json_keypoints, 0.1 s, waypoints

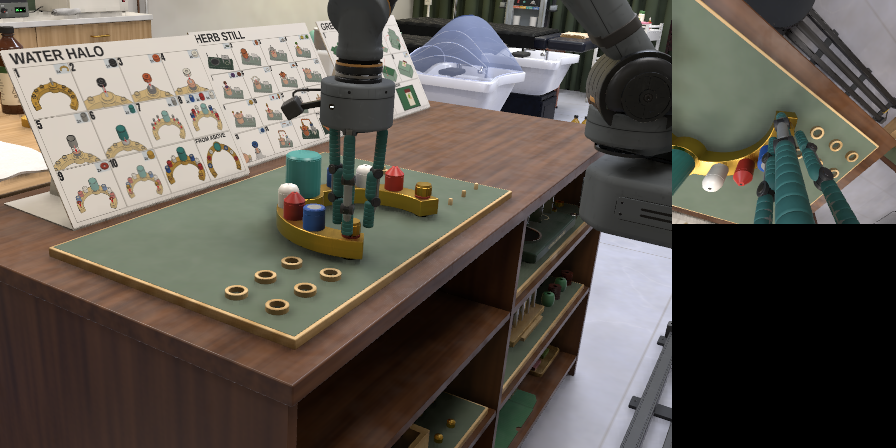R 430 312 74, 0 0 -100, -99 15 0, 36. Base. Camera -85 1132 426, 52 -78 -35, -83 -56 4
{"arm": {"points": [430.4, 312.3, 193.6, 457.7, 308.0, 73.5, 402.0, 316.7, 73.8]}, "base": [0.0, 0.0, 0.000]}

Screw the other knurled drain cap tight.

{"arm": {"points": [430.5, 311.9, 193.4, 453.9, 326.7, 73.3, 405.3, 298.3, 73.5]}, "base": [0.2, -0.3, 0.000]}
